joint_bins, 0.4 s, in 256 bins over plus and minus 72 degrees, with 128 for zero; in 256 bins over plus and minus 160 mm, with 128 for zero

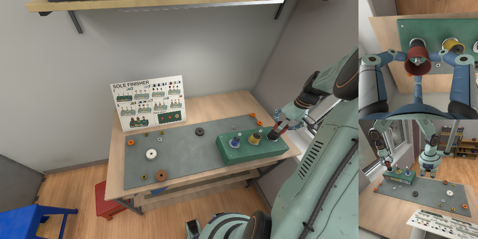R joints 47 29 94 7 53 -109, 348 -382 991, 0 1 -100, 53 85 0, 48, tips 0 -33 136, 28 16 136, -27 16 136. Torso joints 286. Base. Camera 48 194 1534, 63 -13 -76, -21 -98 0

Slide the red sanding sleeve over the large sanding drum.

128 129 129 128 126 128 60 128 128 128 128 128 128 128 128 128 128 128 128 128
